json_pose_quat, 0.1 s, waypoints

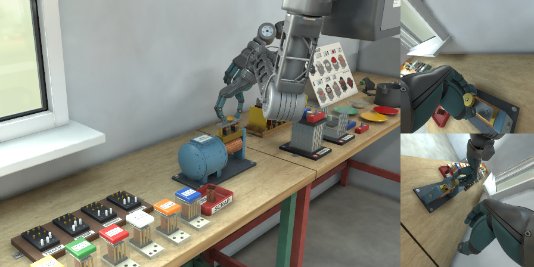R 533 -112 248, 39 10 -92, -17 99 4, 46, tips 15 16 125, 21 77 125, 4 78 125, -12 78 122. L 407 75 193, -1 -1 -100, -57 -82 1, 38, tips 15 -20 124, 21 -73 126, 4 -73 126, -13 -73 122. Base. Camera -536 1266 707, 63 -69 -36, -74 -68 2
{"right": {"position": [0.533, -0.112, 0.248], "rotation": [0.202, -0.079, 0.976, 0.036], "gripper": 0.046, "thumb": [0.015, 0.016, 0.125], "index": [0.021, 0.077, 0.125], "middle": [0.004, 0.078, 0.125], "ring": [-0.012, 0.078, 0.122]}, "left": {"position": [0.407, 0.075, 0.193], "rotation": [0.005, 0.954, -0.299, -0.002], "gripper": 0.038, "thumb": [0.015, -0.020, 0.124], "index": [0.021, -0.073, 0.126], "middle": [0.004, -0.073, 0.126], "ring": [-0.013, -0.073, 0.122]}, "base": [0.000, 0.000, 0.000]}

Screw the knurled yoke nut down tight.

{"right": {"position": [0.533, -0.111, 0.248], "gripper": 0.047, "thumb": [0.015, 0.016, 0.124], "middle": [0.003, 0.078, 0.125], "ring": [-0.012, 0.079, 0.122]}, "left": {"rotation": [0.004, 0.953, -0.303, -0.003], "gripper": 0.037, "thumb": [0.015, -0.021, 0.124], "index": [0.021, -0.071, 0.126], "middle": [0.004, -0.072, 0.126], "ring": [-0.013, -0.072, 0.122]}}
